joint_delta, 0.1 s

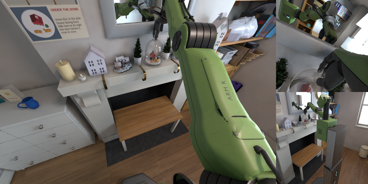R joints 106 12 6 -65 1, 787 -308 935, 18 4 -98, 96 -23 17, 11, tips 15 34 124, 24 62 125, 6 57 125, -10 43 56. Torso joints 840. Base. Head -14 45. Camera 129 -21 1128, 69 -17 -70, -25 -97 0

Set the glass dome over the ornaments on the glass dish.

R451500592456513490t501518494i498490497m500492496r500500500 B500500500 E500499
